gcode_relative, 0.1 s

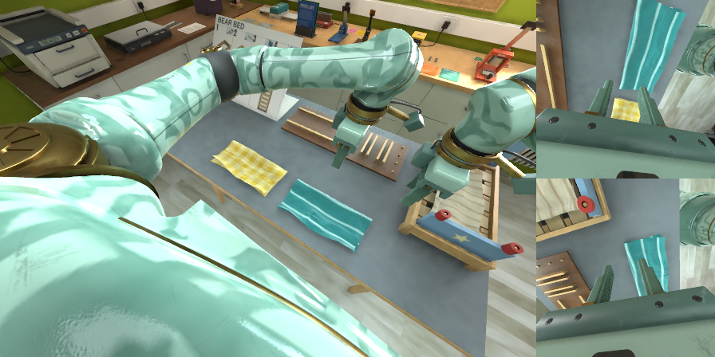R 444 -80 190, -1 -1 -100, -100 0 1, 40. L 443 83 192, -1 0 -100, -100 -2 1, 40. Base. Head 37 56. Camera 98 43 544, 44 34 -83, 60 -80 0

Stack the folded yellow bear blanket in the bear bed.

M100 (base) 0.6 27.3 -0.1
